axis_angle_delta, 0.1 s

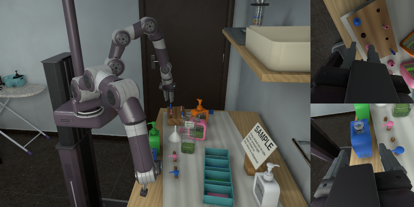R 340 -266 110, -13 86 -49, 99 15 0, 80. L 352 363 149, 7 14 -99, 88 -48 -1, 30. Base. Camera 518 -1069 742, -16 90 -40, 99 17 -3

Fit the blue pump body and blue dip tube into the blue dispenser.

right position: 0.0 0.0 0.0; rotation: 0.85 0.46 0.26 0.1
left position: 0.3 4.0 -0.9; rotation: 0.25 -0.17 0.95 4.7
base: 0.0 0.0 0.0
